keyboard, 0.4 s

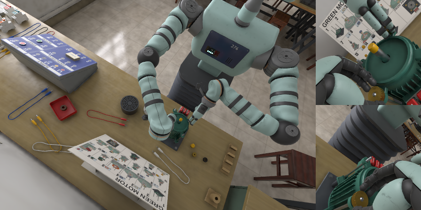R 147 685 241, 0 100 0, 72 0 70, 24, tips 12 21 104, 20 57 105, 6 58 105. L 279 684 275, 0 100 0, 52 0 86, 25, tips 13 -21 105, 20 -58 105, 5 -58 105. Base. Camera 1659, 13 89 44, 99 -15 0

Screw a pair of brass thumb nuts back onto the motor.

R> x4 thumb 1 2 0 index 0 -1 0 middle 0 -2 0 L> f1 s1 x6 thumb -2 -4 0 index 0 3 0 middle 0 4 0
